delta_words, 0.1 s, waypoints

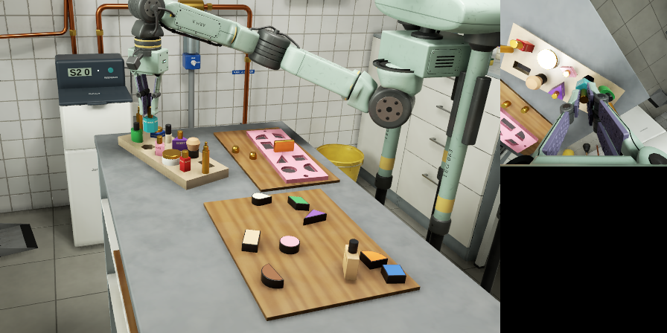R -232 409 1241, 1 100 -1, -95 1 33, 11. Base. Camera 545, 2 41 91, 100 -5 0

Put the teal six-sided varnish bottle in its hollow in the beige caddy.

R left 9 down 15 away 9 ccw 1 close 11 B500500500
